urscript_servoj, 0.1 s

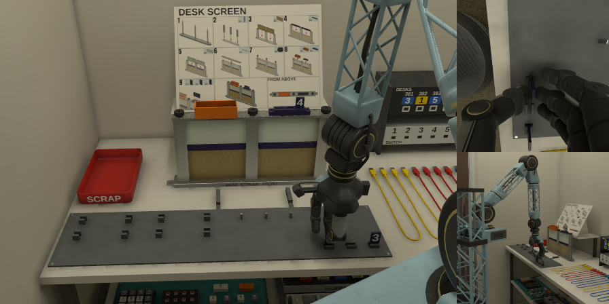R joints 20 39 4 136 68 -4 -59, 497 -131 50, 9 -4 -99, 89 -44 10, 0, tips 0 -13 176, 30 19 178, 0 11 178, -30 19 178. Torso joints 567. Base. Camera -116 449 761, 76 -39 -52, -46 -89 -1
servoj([0.3485, 0.6866, 0.0726, 2.3797, 1.1879, -0.0646, -1.0290])
rq_move(254)
set_thumb([0.000, -0.013, 0.176])
set_index([0.030, 0.019, 0.178])
set_middle([0.000, 0.011, 0.178])
set_ring([-0.030, 0.019, 0.178])
set_torso([0.567])
set_base([0.000, 0.000, 0.0000])

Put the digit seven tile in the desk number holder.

servoj([0.1757, 0.6547, -0.1103, 2.3799, 1.2217, 0.0457, -1.0240])
set_thumb([0.000, -0.008, 0.174])
set_index([0.030, 0.020, 0.178])
set_middle([0.000, 0.003, 0.175])
set_ring([-0.030, 0.018, 0.178])
set_base([0.000, 0.000, -0.0001])
